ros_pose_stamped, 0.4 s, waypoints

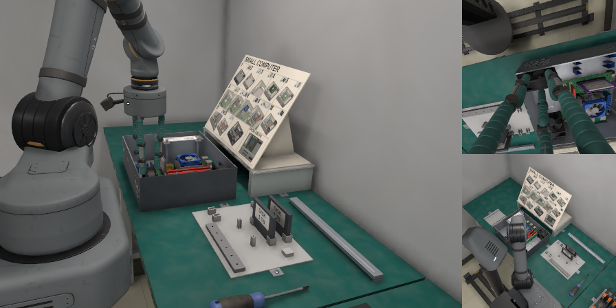R 260 395 111, -1 0 -100, -50 87 1, 37. Base. Camera 103 -518 491, 37 86 -35, 93 -37 5
pose: {position: {x: 0.2595, y: 0.3954, z: 0.1106}, orientation: {x: 0.256, y: -0.967, z: -0.003, w: 0.002}}
gripper: {position: 0.0369}
base: {forward: 0.0000, left: 0.0000, turn_left: 0.000}

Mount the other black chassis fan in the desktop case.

pose: {position: {x: 0.2605, y: 0.3953, z: 0.0921}, orientation: {x: 0.256, y: -0.967, z: -0.004, w: 0.002}}
gripper: {position: 0.0277}
